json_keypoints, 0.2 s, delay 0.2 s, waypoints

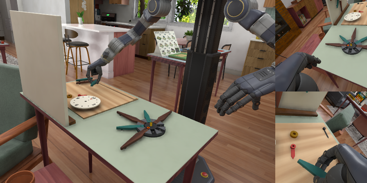R 387 -383 847, 5 2 -100, 57 -82 1, 16, tips 15 31 124, 24 61 125, 7 62 125, -10 40 61, -21 39 56. L 419 369 985, -16 -20 -97, -77 64 0, 96, tips 15 12 123, 21 -106 124, 4 -106 125, -13 -107 122, -28 -104 102. Base. Camera 1006 496 1217, -70 -62 -37, -68 73 6
{"right": {"points": [381.5, -386.0, 966.7, 376.8, -368.4, 846.8, 397.1, -398.0, 847.0], "thumb": [14.8, 30.7, 124.2], "index": [24.1, 61.1, 125.3], "middle": [6.8, 62.1, 124.9], "ring": [-9.5, 39.8, 61.3], "little": [-20.6, 39.5, 55.6]}, "left": {"points": [439.1, 393.4, 1100.6, 374.8, 406.6, 984.6, 463.9, 332.3, 984.8], "thumb": [15.1, 12.0, 123.1], "index": [21.1, -105.7, 124.2], "middle": [4.0, -106.2, 125.3], "ring": [-12.5, -106.9, 121.5], "little": [-28.1, -104.4, 102.2]}, "base": [0.0, 0.0, 0.000]}

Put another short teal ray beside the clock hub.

{"right": {"points": [381.0, -267.8, 979.9, 374.1, -258.6, 859.9, 393.0, -269.7, 860.0], "thumb": [16.1, 45.3, 119.4], "index": [22.6, 52.6, 122.4], "middle": [6.4, 56.8, 122.7], "ring": [-9.5, 39.7, 57.5], "little": [-20.7, 39.5, 52.9]}, "left": {"points": [439.4, 393.7, 1100.3, 375.1, 407.7, 984.4, 463.9, 333.1, 984.1]}, "base": [-0.3, -0.1, 0.000]}
